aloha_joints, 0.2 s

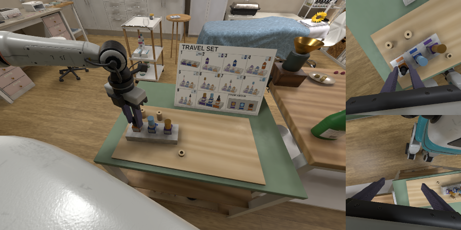R joints -8 136 44 118 -36 90 -130, 298 -224 348, 0 0 -100, 0 100 0, 128. L joints 117 70 -123 122 -86 79 46, 371 319 94, 0 0 -100, -4 -100 0, 36. Torso joints 319. Base. Head 27 48. Camera 140 36 506, 60 30 -74, 45 -89 0
[2.040, 1.229, -2.146, 2.130, -1.509, 1.382, 0.807, 0.28, -0.136, 2.376, 0.761, 2.063, -0.633, 1.563, -2.269, 1.00, 0.319, 0.000, 0.000, 0.000, 0.472, 0.839]

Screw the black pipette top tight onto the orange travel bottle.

[2.030, 1.231, -2.137, 2.128, -1.510, 1.385, 1.025, 0.16, -0.137, 2.376, 0.761, 2.064, -0.633, 1.562, -2.269, 1.00, 0.319, 0.000, 0.000, 0.000, 0.470, 0.839]
